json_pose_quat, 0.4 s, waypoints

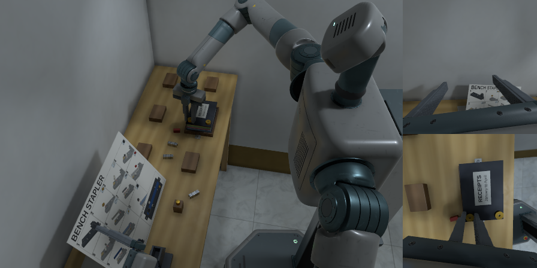R 446 -476 73, 0 0 -100, -92 39 0, 22. L 640 280 387, 82 -49 -30, -35 -83 43, 128. Base. Camera 369 611 1203, 2 -66 -75, -100 -2 -1
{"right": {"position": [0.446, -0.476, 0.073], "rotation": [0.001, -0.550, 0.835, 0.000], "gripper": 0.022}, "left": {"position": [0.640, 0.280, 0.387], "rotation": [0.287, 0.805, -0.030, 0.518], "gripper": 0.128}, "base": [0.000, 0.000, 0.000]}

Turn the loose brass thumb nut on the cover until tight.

{"right": {"position": [0.447, -0.477, 0.074], "rotation": [0.000, -0.175, 0.985, 0.000], "gripper": 0.012}, "left": {"position": [0.641, 0.280, 0.386]}, "base": [0.000, 0.000, 0.001]}
